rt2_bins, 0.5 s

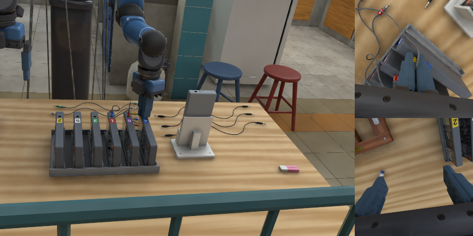R 597 -68 258, 0 0 -100, 0 100 0, 94. L 478 296 109, 0 0 -100, 79 61 0, 7. Camera 1520 210 685, -86 16 -48, 10 98 14

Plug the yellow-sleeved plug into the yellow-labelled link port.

0 128 128 128 128 128 128 0 128 128 134 128 128 128 255
